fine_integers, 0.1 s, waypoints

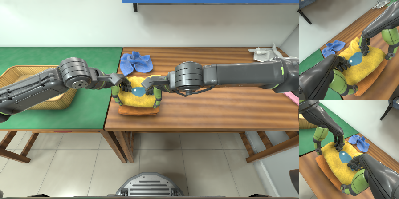R 424 -10 85, -7 20 -98, 94 34 1, 58, tips 15 11 124, 21 83 125, 4 83 125, -12 84 121, -27 85 109. L 439 104 84, -7 -20 -98, -94 34 0, 58, tips 15 -10 125, 21 -83 125, 4 -83 125, -13 -83 121, -28 -86 109. Base. Head 0 52. Camera 98 1 492, 62 0 -78, 0 -100 0
42395,-978,8537,-16984,-24343,-1858,5762,1518,1058,12421,2108,8295,12544,391,8346,12494,-1247,8421,12140,-2746,8546,10913,43922,10413,8430,17035,-24262,1832,5817,1524,-1003,12471,2106,-8333,12532,365,-8307,12524,-1261,-8334,12131,-2774,-8578,10924,0,0,0,-9,8994

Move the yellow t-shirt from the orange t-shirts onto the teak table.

42376,-888,7483,-16875,-24462,-1962,5800,1489,1039,12424,2105,8291,12543,388,8310,12492,-1253,8502,12141,-2746,8551,10911,43981,10307,7322,17047,-24261,1846,5811,1535,-1022,12431,2103,-8352,12532,368,-8313,12520,-1256,-8327,12130,-2774,-8575,10927,-31,8,0,14,8987
